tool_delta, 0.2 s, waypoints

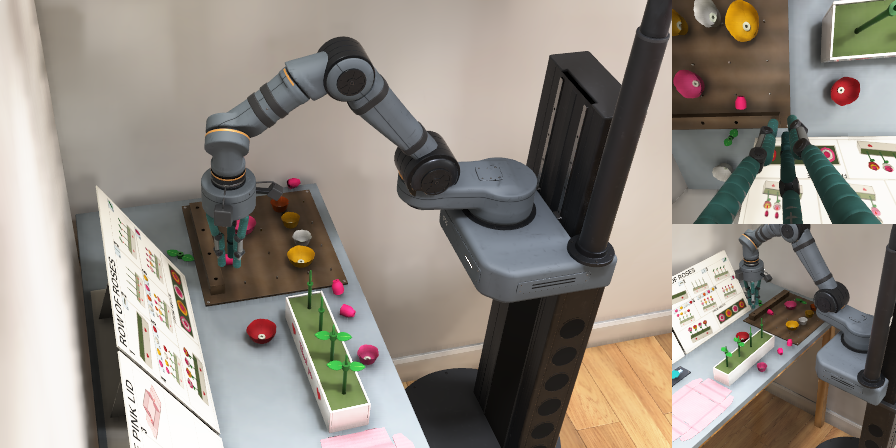R -153 1225 1384, -2 100 4, 83 4 -56, 18. Base. Camera 1332, 3 63 77, 100 -5 0

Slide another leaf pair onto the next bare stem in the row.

R510442523499500526500 B500500500
